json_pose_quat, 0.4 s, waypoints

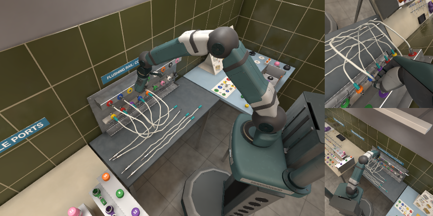R 640 -184 288, 4 -63 -78, 43 71 -56, 0, tips 16 39 124, 16 57 125, 6 45 62. Base. Camera 335 516 983, 18 -63 -75, -96 -28 1
{"arm": {"position": [0.640, -0.184, 0.288], "rotation": [0.089, 0.200, 0.921, -0.323], "gripper": 0.000, "thumb": [0.016, 0.039, 0.124], "index": [0.016, 0.057, 0.125], "middle": [0.006, 0.045, 0.062]}, "base": [0.000, 0.000, 0.000]}

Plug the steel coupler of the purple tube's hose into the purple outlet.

{"arm": {"position": [0.662, -0.197, 0.288], "rotation": [0.098, 0.201, 0.919, -0.325], "thumb": [0.017, 0.057, 0.118], "index": [0.019, 0.039, 0.119]}}
